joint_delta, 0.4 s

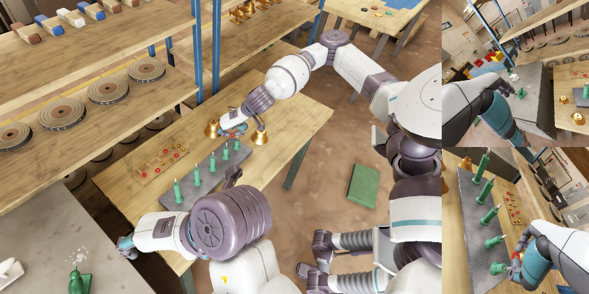R joints 113 60 -93 126 -128 76 -131, 643 -223 123, -4 -27 -96, 95 30 -12, 5, tips 24 41 133, 26 76 135, 8 56 79. L joints 107 75 -44 123 75 -102 54, 593 399 437, 0 -1 -100, -97 -24 0, 119, tips 21 14 152, 30 -130 154, 6 -130 154. Torso joints 437. Base. Camera 445 544 992, 20 -61 -77, -94 -34 3

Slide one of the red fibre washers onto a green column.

R499519498525497515498495t501504498i500498499m500500500 L500500500500499499500500 B500500500
